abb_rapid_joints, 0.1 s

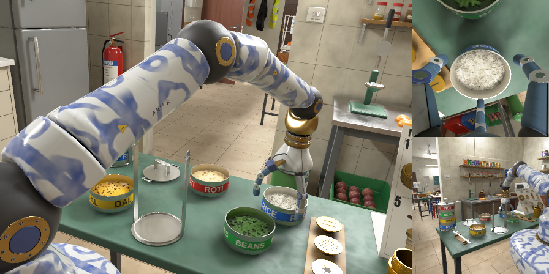R joints 17 57 -13 61 12 63 -64, 617 -235 48, 0 0 -100, 82 57 0, 129, tips 0 -72 147, 63 37 146, -63 36 146. Torso joints 496. Base. Camera -127 -288 474, 87 33 -37, 39 -92 9
MoveAbsJ [16.6,56.7,-12.8,61.0,12.1,63.5,-63.6], vmax, fine, tool0;
g_MoveTo 129.0;
Set_thumb [0.0,-72.3,147.1];
Set_index [62.7,36.5,146.4];
Set_middle [-62.7,36.5,146.4];
Set_torso [496.0];
Set_base [0.0,0.0,0.0];

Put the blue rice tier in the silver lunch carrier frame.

MoveAbsJ [16.6,57.1,-12.7,61.4,12.2,62.5,-63.7], vmax, fine, tool0;
g_MoveTo 129.2;
Set_thumb [0.0,-72.3,146.9];
Set_index [63.3,36.9,146.4];
Set_middle [-63.3,36.8,146.4];
Set_base [-0.1,0.0,0.0];
